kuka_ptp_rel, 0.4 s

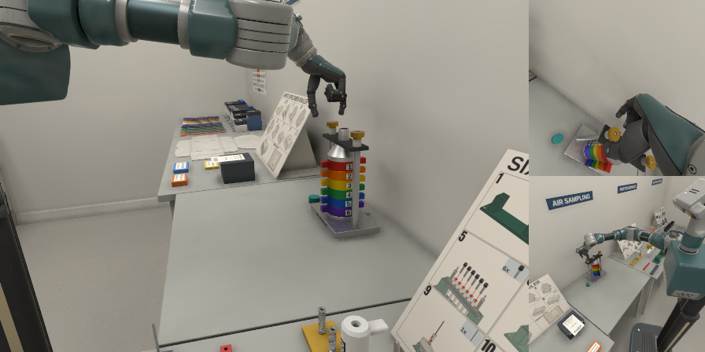R joints 76 42 -74 89 42 -90 67, 649 -222 264, -6 -12 -99, 90 -43 -1, 35, tips 15 12 124, 15 81 125, 6 43 75, -10 40 66, -21 39 60. Torso joints 752. Base. Camera -11 -833 388, 56 77 -31, 80 -60 -5

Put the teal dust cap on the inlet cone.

PTP_REL {A1 -4.87, A2 -9.77, A3 -4.84, A4 -8.89, A5 -6.81, A6 1.11, A7 3.07}
GRIP(34.8)
